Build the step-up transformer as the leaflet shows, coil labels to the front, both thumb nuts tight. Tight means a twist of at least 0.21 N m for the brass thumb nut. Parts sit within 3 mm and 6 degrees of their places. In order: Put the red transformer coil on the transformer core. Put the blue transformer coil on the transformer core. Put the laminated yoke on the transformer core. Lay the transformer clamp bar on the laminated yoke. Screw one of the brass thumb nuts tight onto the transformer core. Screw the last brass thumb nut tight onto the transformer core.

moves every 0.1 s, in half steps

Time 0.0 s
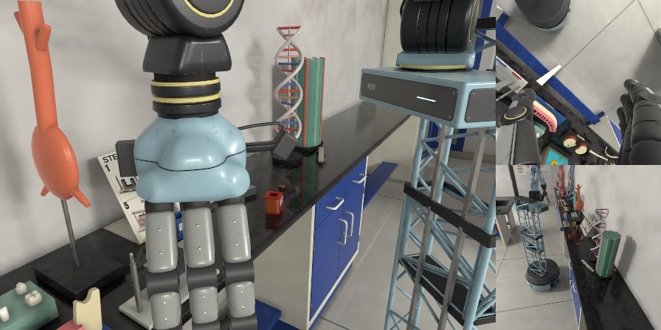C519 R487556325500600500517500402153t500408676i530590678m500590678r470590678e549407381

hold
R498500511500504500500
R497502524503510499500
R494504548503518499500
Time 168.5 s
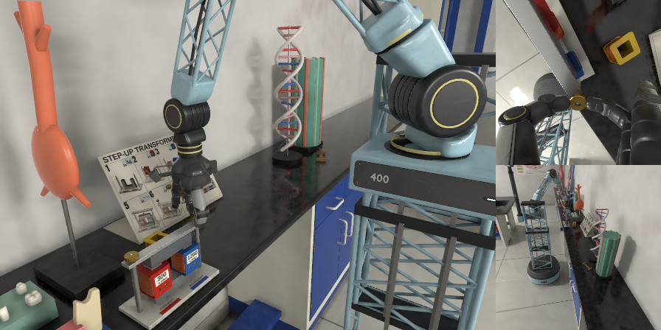C519 R465606448500600500472500596023t500475657i530607671m500521660r470607671e509434418

R503500499500616500500i500501499r500502499
R503500499500614500500m500489495
R503502499500614500500i500497502
R503502499500610500500i500495503
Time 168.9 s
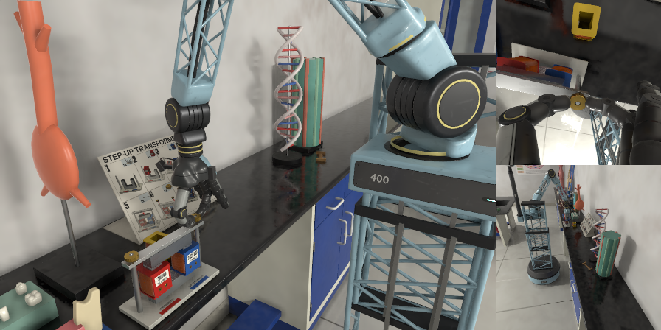C519 R465606448500600499551501586023t500475657i530608670m500521660r470607671e507437407

R503500499500608500500
R501500498503606499500
R501502498501604498500
R501502498500602500500i500498501
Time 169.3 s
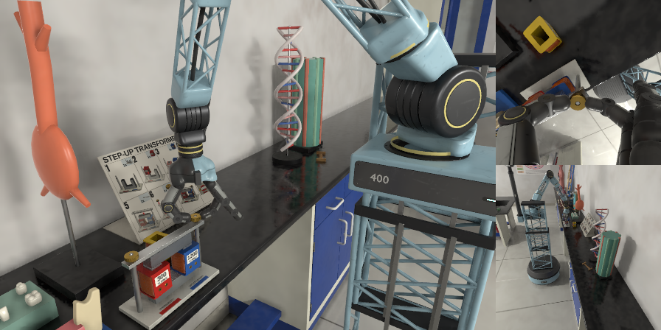C519 R465606448500600500596500527023t500475657i530603673m500521660r470608671e505442394

R501502498500600500500
R501502498500598500500
R501502498501596498500i500498501
R501502498501594498500
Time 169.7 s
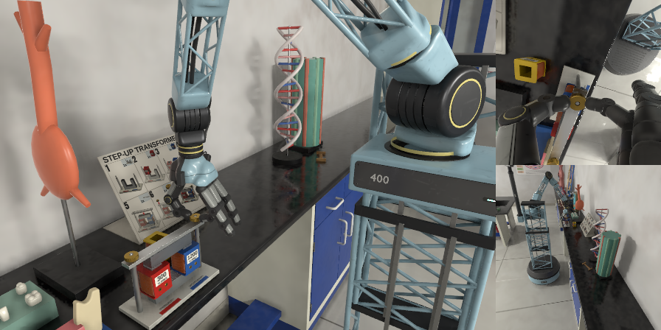C519 R465606447500600500591500458023t500475657i530602674m500520659r470608671e503447384

R501500498500574500500
R501500498500538500500
Ri500498501
hold
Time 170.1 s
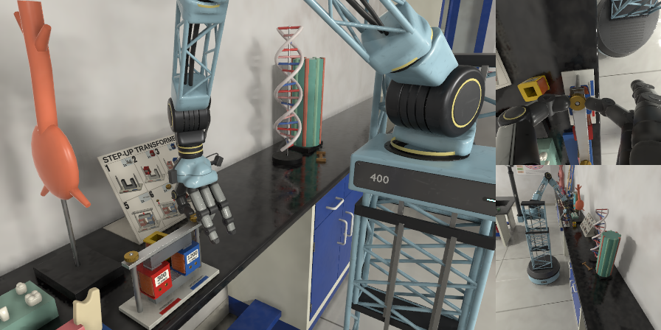C519 R465606447500600500571500430023t500475658i530600674m500520659r470608671e502451379

hold
Rt500503499m500495498
R502502501500498500500t500501500i500501500m500499500
R502502501500492500500t500499500m500501500
R500500500500484500500
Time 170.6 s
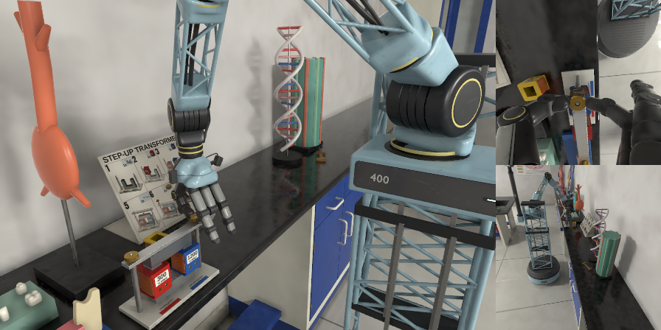C519 R465606447500600500573500432025t500474658i530600675m500521660r470608671e502450380

R500500500500462500500t500499500m500501500
R500500500500438500500t500499500
R502500501500420500500t500495501i500501499m500505500
R502500501502410501500t500494501i500510494m500507500r500508494
